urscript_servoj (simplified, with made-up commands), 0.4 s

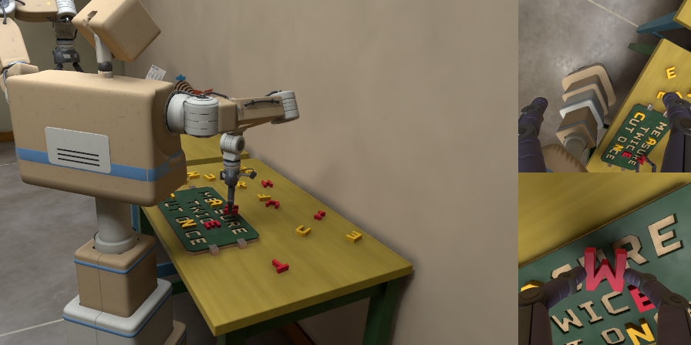R joints 92 36 -116 115 -67 -10 -30, 322 -258 49, 0 -1 -100, -96 -28 0, 40, tips 0 -28 146, 0 28 146. L joints 165 36 -145 102 -85 51 -69, 322 384 403, 0 0 -100, 95 -31 0, 126, tips 0 75 146, 0 -74 147. Torso joints 589. Base. Camera -952 -719 701, 90 26 -36, 29 -95 5
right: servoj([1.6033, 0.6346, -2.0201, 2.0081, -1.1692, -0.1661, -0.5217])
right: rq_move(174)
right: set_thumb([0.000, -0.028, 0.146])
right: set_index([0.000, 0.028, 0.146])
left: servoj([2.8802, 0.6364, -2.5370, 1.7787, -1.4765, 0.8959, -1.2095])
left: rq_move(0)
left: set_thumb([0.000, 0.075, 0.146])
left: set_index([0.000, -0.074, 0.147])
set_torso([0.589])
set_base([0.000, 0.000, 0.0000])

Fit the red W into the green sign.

right: servoj([1.5631, 0.2216, -1.9672, 1.7406, -1.1767, -0.0840, -0.7563])
right: rq_move(204)
right: set_thumb([0.000, -0.015, 0.143])
right: set_index([0.000, 0.009, 0.141])
left: servoj([2.8816, 0.6377, -2.5370, 1.7793, -1.4769, 0.8968, -1.2099])
set_base([0.000, 0.000, 0.0002])
